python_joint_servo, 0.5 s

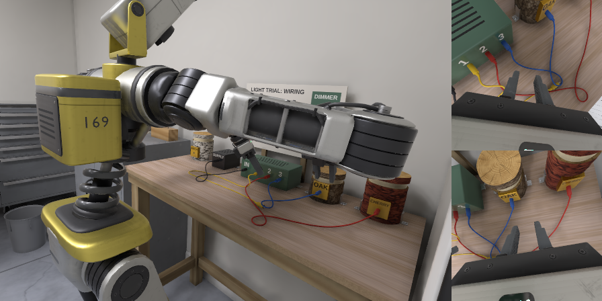R joints 55 77 -56 117 -115 69 40, 470 -349 135, 51 1 -86, 1 -100 0, 32. L joints 95 7 -109 92 -110 44 44, 471 -121 94, 34 -45 -83, -79 -61 0, 32. Torso joints 433. Base. Camera -266 -571 352, 75 62 -22, 65 -76 7
right.servo_j([0.964, 1.349, -0.971, 2.042, -2.010, 1.210, 0.697])
right.gripper.move(0.032)
left.servo_j([1.660, 0.128, -1.904, 1.605, -1.912, 0.761, 0.768])
left.gripper.move(0.032)
torso.move(0.433)
base.move(0.000, 0.000, 0.000)

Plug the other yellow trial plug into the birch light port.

left.servo_j([1.552, 0.070, -1.797, 1.498, -1.472, 0.739, -0.173])
